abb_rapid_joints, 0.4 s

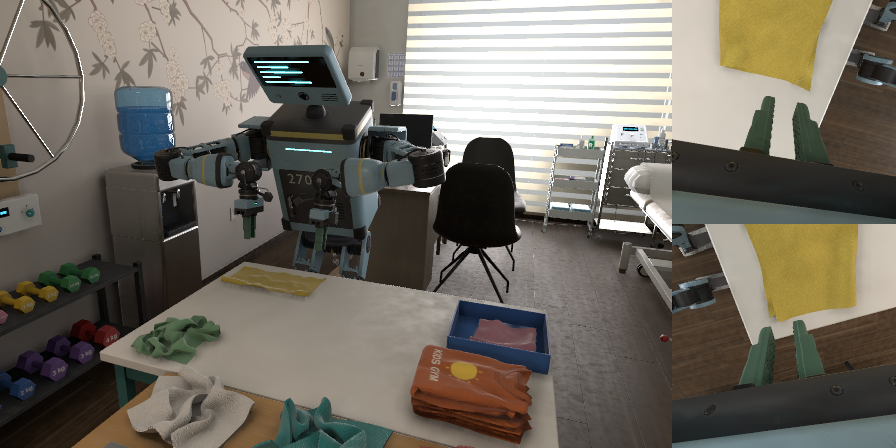R joints 100 42 -91 138 71 -89 7, 334 -133 925, 12 5 -99, 99 -2 12, 20. L joints 114 39 -104 135 75 -78 8, 348 126 925, 12 -4 -99, -99 0 -12, 20. Torso joints 450. Base. Camera 1678 661 1420, -90 -33 -28, -35 94 2
T_ROB_R: MoveAbsJ [100.2,41.8,-90.9,138.0,70.8,-88.7,7.3], vmax, fine, tool0;
T_ROB_R: g_MoveTo 19.9;
T_ROB_L: MoveAbsJ [113.8,38.7,-104.4,134.7,74.8,-78.1,7.7], vmax, fine, tool0;
T_ROB_L: g_MoveTo 20.1;
Set_torso [450.0];
Set_base [0.0,0.0,0.0];

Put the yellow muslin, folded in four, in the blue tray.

T_ROB_R: MoveAbsJ [103.9,38.6,-85.9,130.5,81.7,-89.7,2.1], vmax, fine, tool0;
T_ROB_L: MoveAbsJ [118.2,39.7,-101.4,127.1,86.4,-78.0,-2.6], vmax, fine, tool0;
